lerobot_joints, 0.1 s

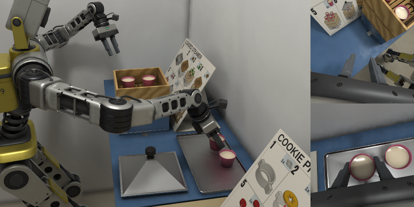R joints 84 54 -92 75 -111 56 39, 620 -383 53, 52 -9 -85, -17 -99 0, 55. L joints 68 60 -38 115 -81 95 -9, 418 209 228, 23 -43 -87, -89 -46 0, 34. Torso joints 388. Base. Camera 41 -1217 703, 34 83 -45, 93 -38 0
{"right_j1.pos": 83.8, "right_j2.pos": 54.0, "right_j3.pos": -92.0, "right_j4.pos": 75.5, "right_j5.pos": -111.1, "right_j6.pos": 56.0, "right_j7.pos": 38.6, "right_grip.pos": 50, "left_j1.pos": 68.3, "left_j2.pos": 59.6, "left_j3.pos": -38.2, "left_j4.pos": 114.8, "left_j5.pos": -81.1, "left_j6.pos": 95.1, "left_j7.pos": -9.2, "left_grip.pos": 31, "t1.pos": 387.9, "forward.pos": 0.0, "left.pos": 0.0, "turn_left.pos": 0.0}

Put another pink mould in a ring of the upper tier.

{"right_j1.pos": 87.1, "right_j2.pos": 54.9, "right_j3.pos": -90.6, "right_j4.pos": 77.6, "right_j5.pos": -109.9, "right_j6.pos": 60.6, "right_j7.pos": 38.0, "right_grip.pos": 47, "left_j1.pos": 68.3, "left_j2.pos": 59.6, "left_j3.pos": -38.1, "left_j4.pos": 114.9, "left_j5.pos": -81.1, "left_j6.pos": 95.1, "left_j7.pos": -9.2, "left_grip.pos": 31, "t1.pos": 388.0, "forward.pos": -0.1, "left.pos": 0.0, "turn_left.pos": 0.0}
